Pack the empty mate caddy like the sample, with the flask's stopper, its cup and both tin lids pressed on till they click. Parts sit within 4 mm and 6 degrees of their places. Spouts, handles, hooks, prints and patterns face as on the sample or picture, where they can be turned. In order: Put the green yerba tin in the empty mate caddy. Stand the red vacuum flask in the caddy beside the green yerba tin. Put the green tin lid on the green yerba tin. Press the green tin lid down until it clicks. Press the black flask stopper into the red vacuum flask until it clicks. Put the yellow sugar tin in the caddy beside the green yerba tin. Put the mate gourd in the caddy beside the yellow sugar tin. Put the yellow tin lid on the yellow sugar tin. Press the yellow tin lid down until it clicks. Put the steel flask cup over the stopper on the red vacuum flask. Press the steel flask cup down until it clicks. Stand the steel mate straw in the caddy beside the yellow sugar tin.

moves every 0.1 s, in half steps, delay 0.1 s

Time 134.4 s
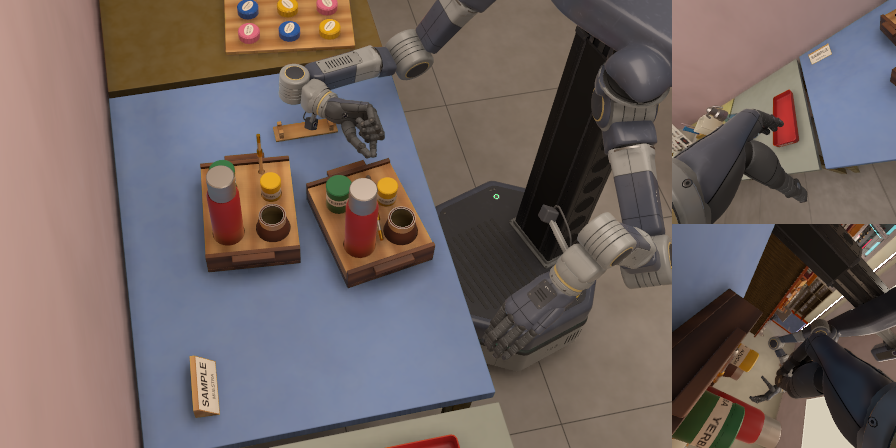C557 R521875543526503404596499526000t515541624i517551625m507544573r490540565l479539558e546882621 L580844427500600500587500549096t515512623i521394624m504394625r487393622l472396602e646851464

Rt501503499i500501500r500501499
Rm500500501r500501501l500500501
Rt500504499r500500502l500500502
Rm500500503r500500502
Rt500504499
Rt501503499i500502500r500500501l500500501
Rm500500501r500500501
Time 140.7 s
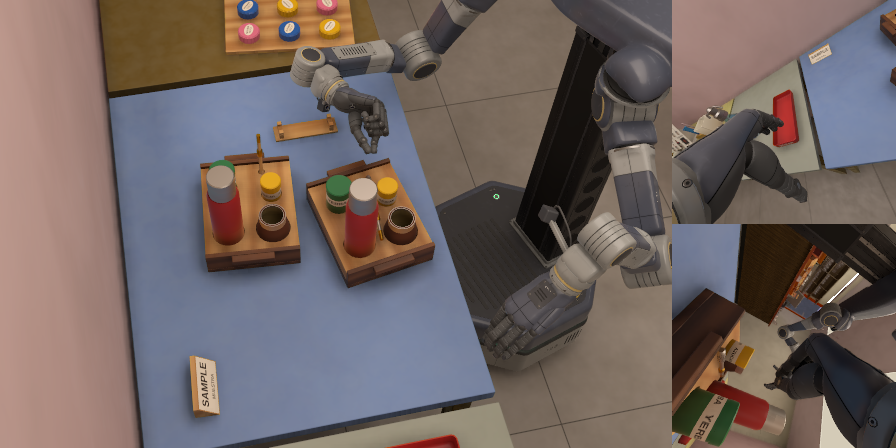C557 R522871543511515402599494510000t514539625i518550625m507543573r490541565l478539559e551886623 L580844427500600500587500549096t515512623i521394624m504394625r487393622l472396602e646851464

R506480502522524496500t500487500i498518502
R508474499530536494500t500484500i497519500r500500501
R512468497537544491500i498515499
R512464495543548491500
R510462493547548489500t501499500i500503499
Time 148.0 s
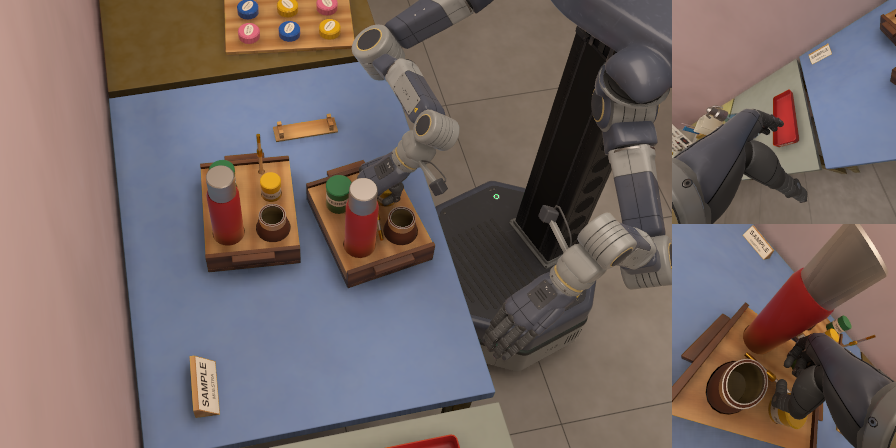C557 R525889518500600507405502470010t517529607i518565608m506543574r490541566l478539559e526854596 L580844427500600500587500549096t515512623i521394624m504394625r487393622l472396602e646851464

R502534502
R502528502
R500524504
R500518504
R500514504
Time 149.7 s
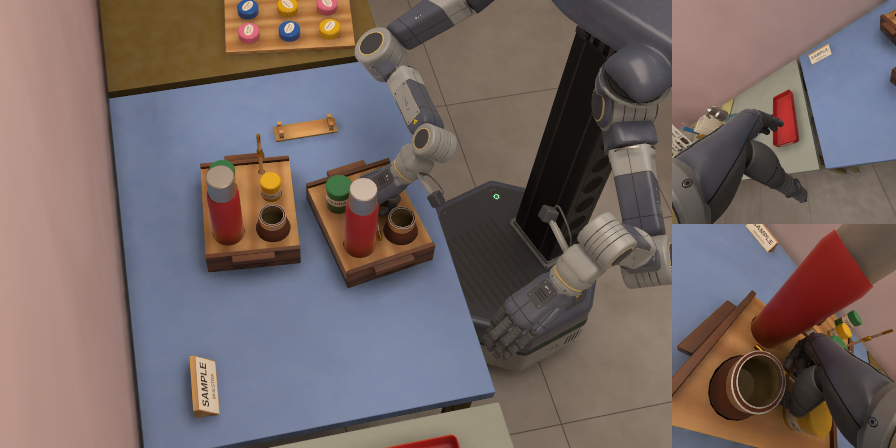C557 R524898518499600507405501470003t517534607i518560607m506543574r490541566l478539559e528858598 L580844427500600500587500549096t515512623i521394624m504394625r487393622l472396602e646851464

Rt501502498m500500497r500500497l501500497
Rt500503499i500497499
Rm500500497r500500497
Rm500500497r499500497l500500498
Rm500500497l500500498
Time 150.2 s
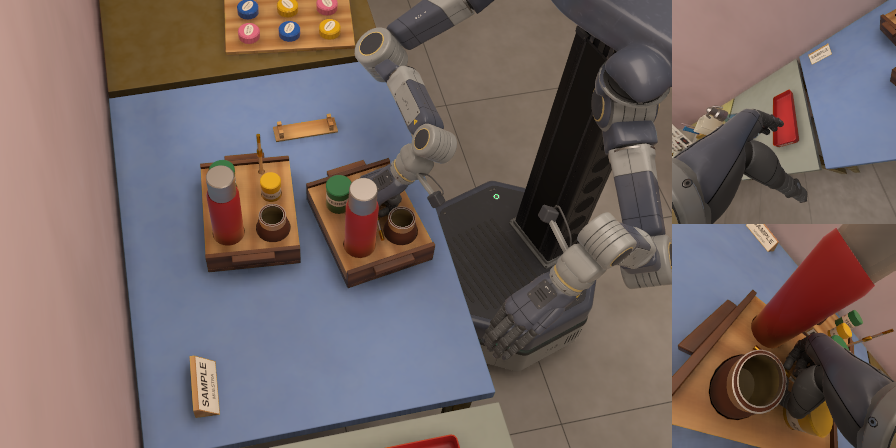C557 R524899518499600507405501470002t518535605i518559606m507543571r491541562l479540556e528859598 L580844427500600500587500549096t515512623i521394624m504394625r487393622l472396602e646851464

Ri500497500m500500497r500500497l500500498
Rm500500497l500501498
Rt500502499m500500497r500501498
Rl500501499
R504502504m500501498r500501499l500501499
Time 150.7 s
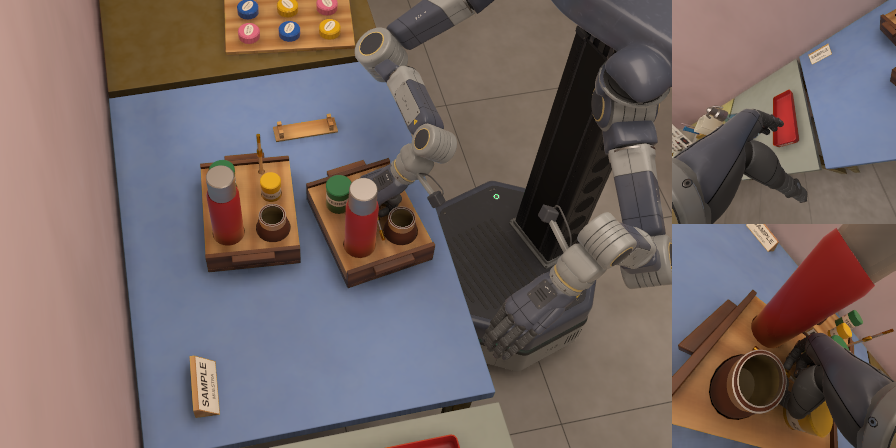C557 R524899518499600507405501470002t518535605i518559606m507544566r490541559l478541553e528859598 L580844427500600500587500549096t515512623i521394624m504394625r487393622l472396602e646851464

R504496504r500501499
R502490504
R502482502t501503499
R500480502
R500486502
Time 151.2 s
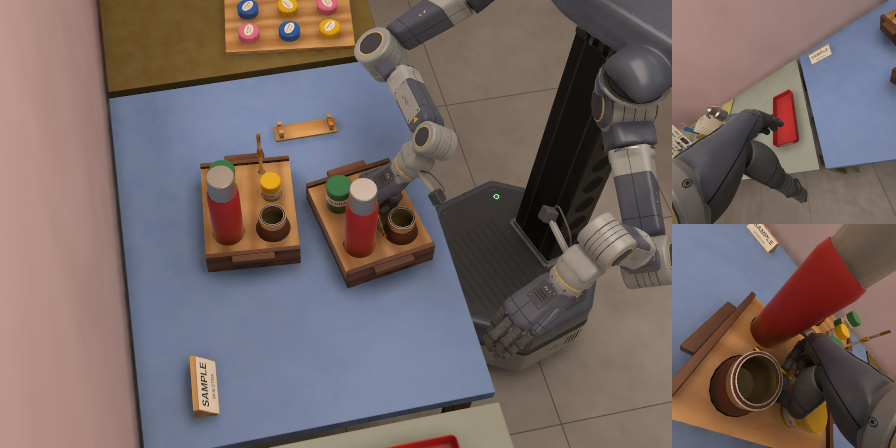C557 R525896518499600507405502470002t518535606i518558607m507545564r490542558l478541552e528858597 L580844427500600500587500549096t515512623i521394624m504394625r487393622l472396602e646851464

hold
hold
hold
R500492504t500505498i501495498
R500482504t500508497i501492497r500501499
R500476502m500500499l500500499
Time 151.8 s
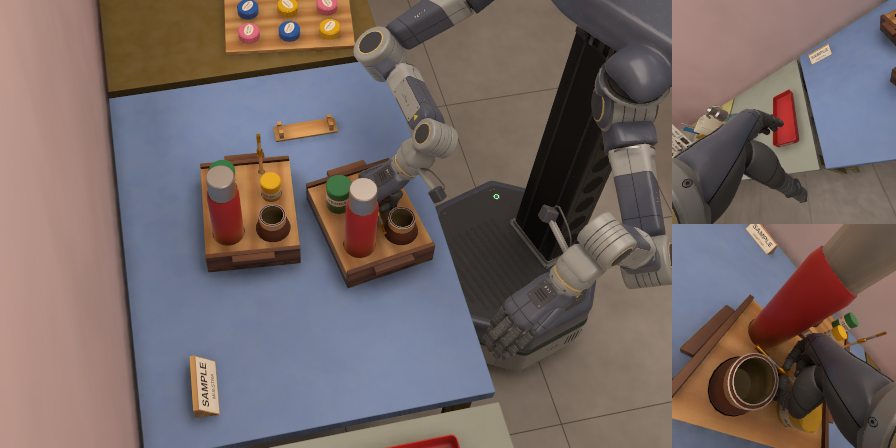C557 R525894518499600507405502470001t518535606i518558607m507545564r490542558l478541552e527857597 L580844427500600500587500549096t515512623i521394624m504394625r487393622l472396602e646851464

R502474502t501508496r500501498
R502470502
R500466502i502492496e491480493
R500466502m500501499
R500468504
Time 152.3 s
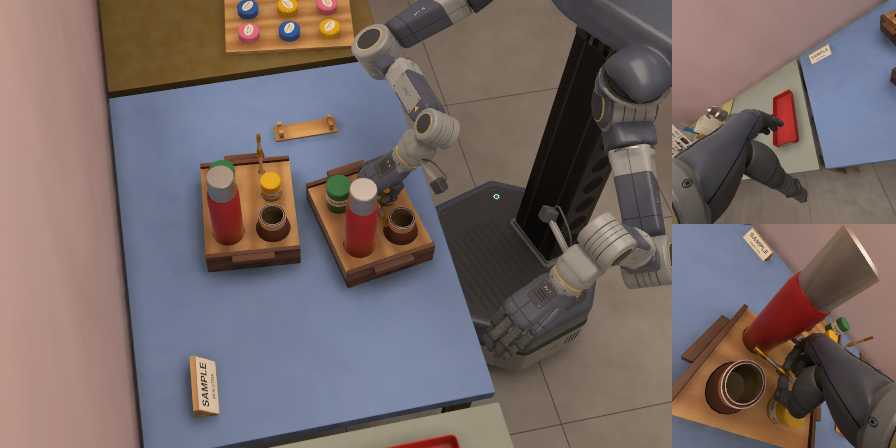C557 R525886518499600507405502470001t518536606i519558608m507545563r490543556l478541551e526854595 L580844427500600500587500549096t515512623i521394624m504394625r487393622l472396602e646851464

R502470504
R502472502
R500476502
R500484502
R500492502
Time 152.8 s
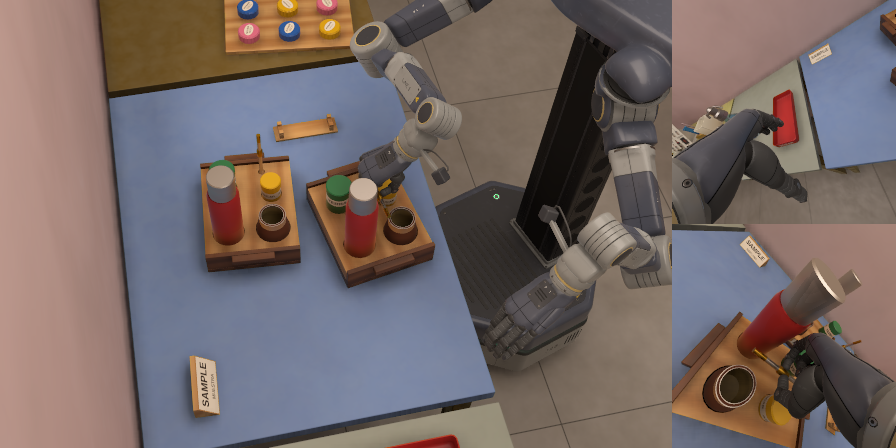C557 R525879518499600507405502470001t518536606i520558608m507545563r490543556l478541551e525850594 L580844427500600500587500549096t515512623i521394624m504394625r487393622l472396602e646851464

hold
R500498504
hold
R500498506
R497494514500498500500
R490488531500490500500
R476488554502466502500e472502576
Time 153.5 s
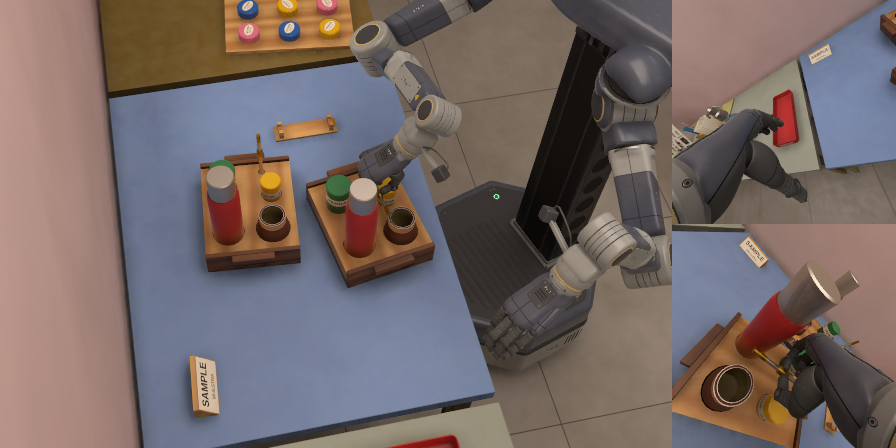C557 R524878519499600507405502469001t518536606i520558608m507545563r490543556l478541551e524850594 L580844427500600500587500549096t515512623i521394624m504394625r487393622l472396602e646851464

R463494575504442502500e467504619
R455502592504432504500e479512648
R451510598504430504500e500518658
R449516598502434506500e521520655
R449524596502438506500t502508497e537516646
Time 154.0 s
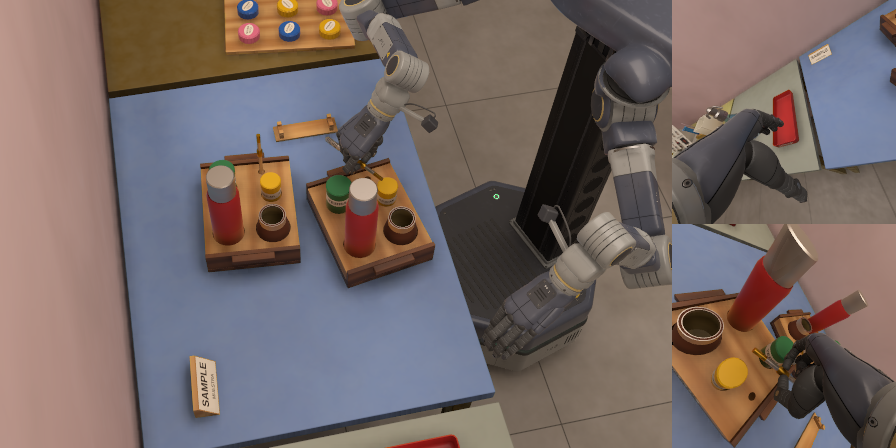C557 R514878539493599509432501427001t518536606i520558608m507545563r490543556l478541551e519853627 L580844427500600500587500549096t515512623i521394624m504394625r487393622l472396602e646851464

R451530596502442506500
R451534598500444504500
R453538598500448504500
R455540596500450506500
R459544593500452506500
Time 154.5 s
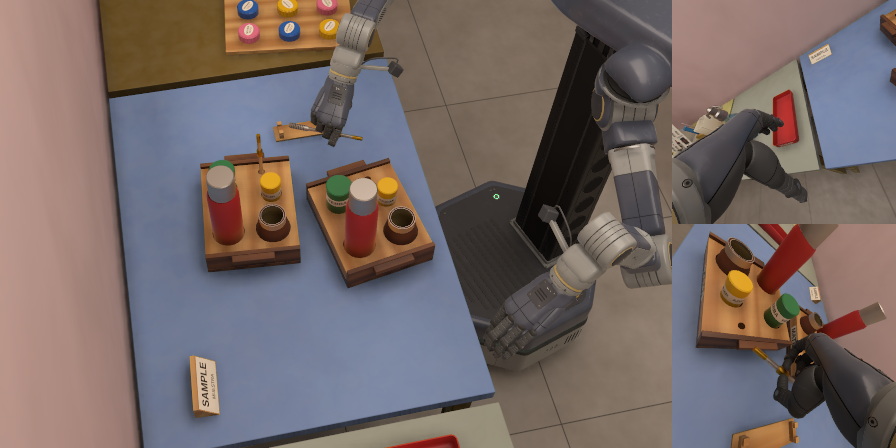C557 R500886565485599503479500402001t518536606i520558608m507545563r490543556l478541551e533857660 L580844427500600500587500549096t515512623i521394624m504394625r487393622l472396602e646851464

R463546591500456504500
R471542574500462504500
R482534551500468504500
R492528527500480502500e502500504
R497520510
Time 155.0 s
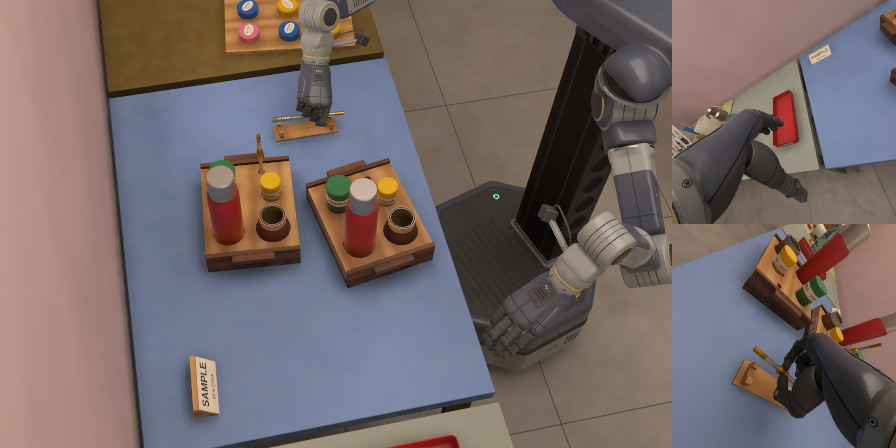C557 R491898585481598496516499401001t518536606i520558608m507545563r490543556l478541551e543860669 L580844427500600500587500549096t515512623i521394624m504394625r487393622l472396602e646851464

R500510502
hold
hold
hold
hold
R500506502500498504500
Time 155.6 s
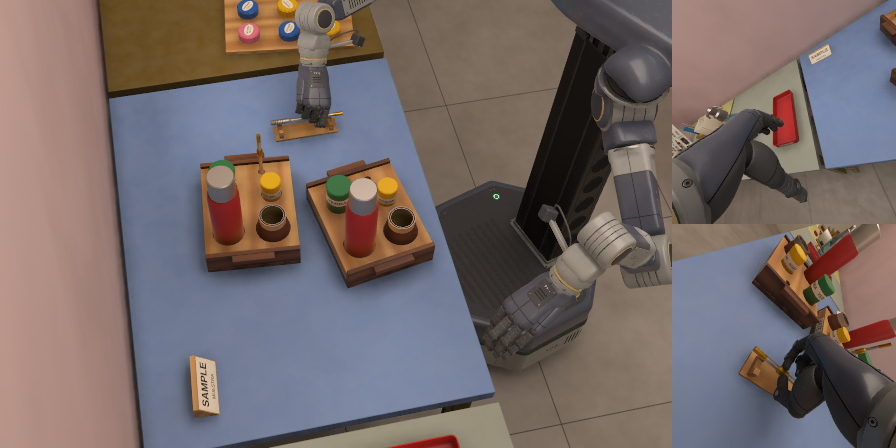C557 R491901586481598495519499402001t518536606i520558608m507545563r490543556l478541551e543860670 L580844427500600500587500549096t515512623i521394624m504394625r487393622l472396602e646851464

R500514500500496506500
R500518500500496504500
R502518500500498504500
R502514500
R500510502
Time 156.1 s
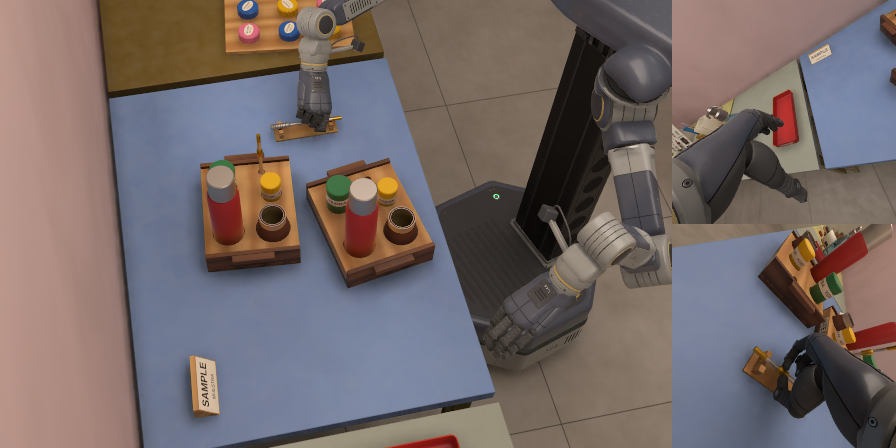C557 R490905586477597495522500402001t518536606i520558608m507545563r490543556l478541551e545862669 L580844427500600500587500549096t515512623i521394624m504394625r487393622l472396602e646852464

R500506502
hold
hold
Rt501504499i500496498
Rt500500499i500499500
Rt500498500i500501500
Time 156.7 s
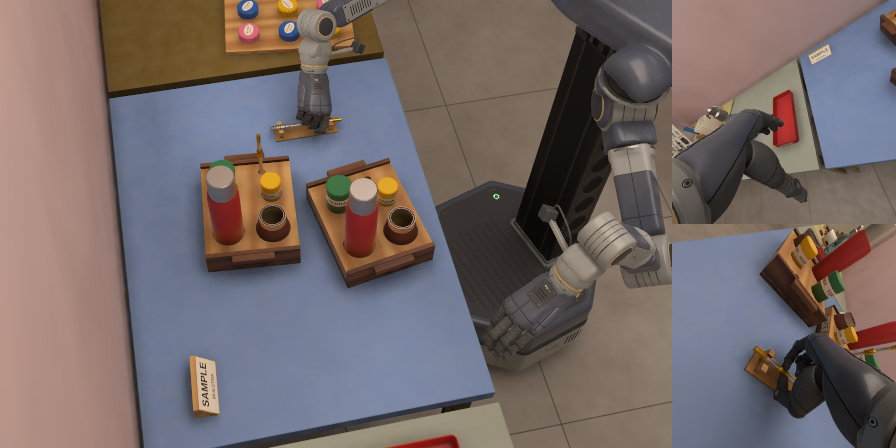C557 R490906586477597495522500402001t518536606i519558608m507545563r490543556l478541551e545862669 L580844427500600500587500549096t515512623i521394624m504394625r487393622l472396602e646852464

Rt500497501i500503500
Rt500496501i500504500
Rt500492500i499509500m500499503r500499502l500500501
Rt500494500i499507500m500499506r500500504l500499504
Ri498504500r500499503l500499503
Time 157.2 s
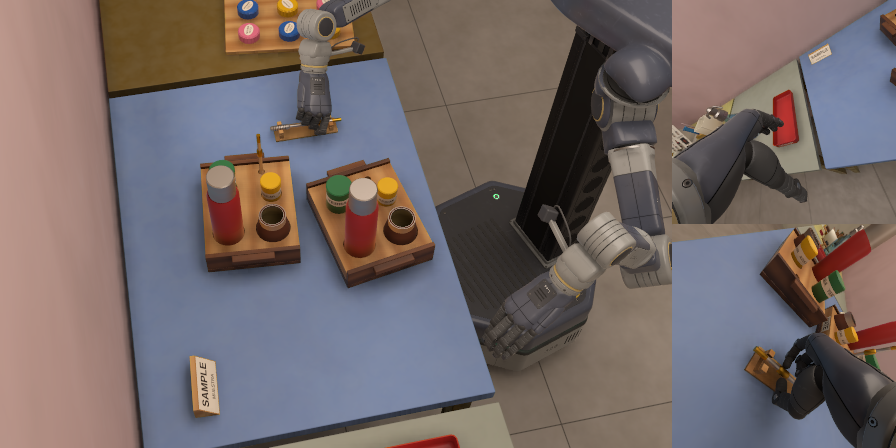C557 R490906586477597496522501402010t518529607i519563608m507545563r490543556l478541551e545863669 L580844427500600500587500549096t515512623i521394624m504394625r487393622l472396602e646852464

Rm500500506r500498506l501498505
Rt499500500m500500505l501500503
Rm500499505r499500503l500500503
Rr500500502l500500502
R502492502r500500502l501499502
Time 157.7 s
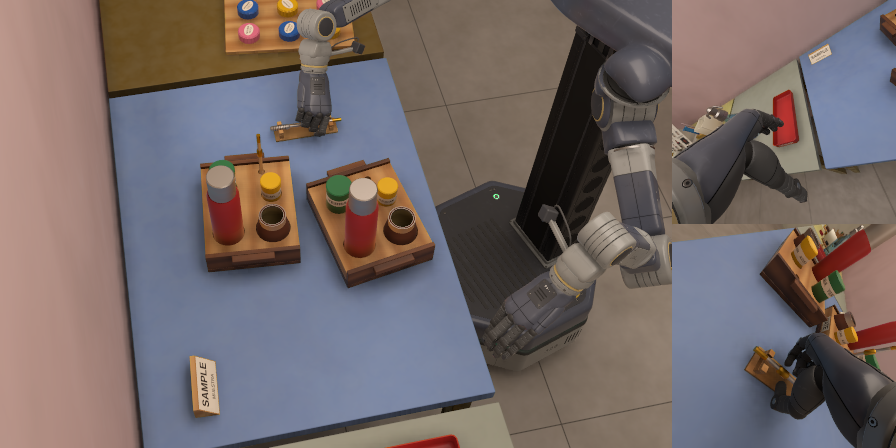C557 R490906586477597495522501402015t517526607i517567608m507544573r490541564l478540557e545863669 L580844427500600500587500549096t515512623i521394624m504394625r487393622l472396602e646852464

R502480502l501500501
R502464502497498508500l501500501
R506450502494498525500
R506448504492500533500e534502526
R506462504494500529500e532504520
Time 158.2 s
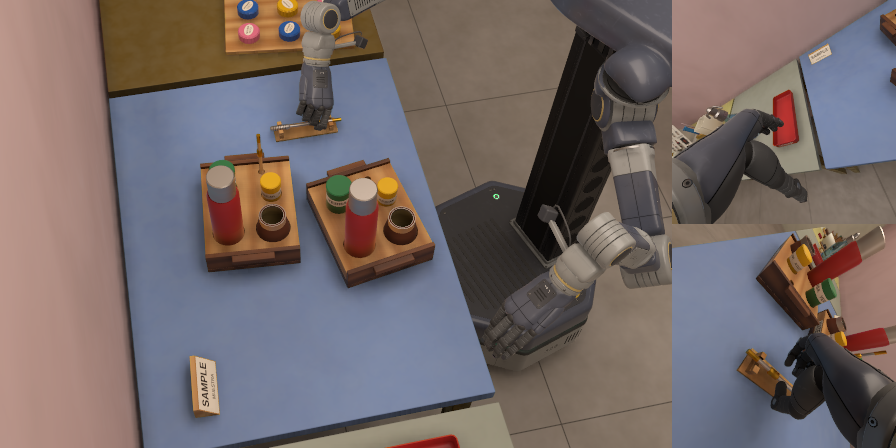C557 R490899586469595493523500403014t517526607i517567608m507543574r490541566l479539560e547862671 L580844427500600500587500549096t515512623i521394624m504394625r487393622l472396602e646852464

R504478502495500518500e521504511
hold
R500498500500500502500
hold
hold
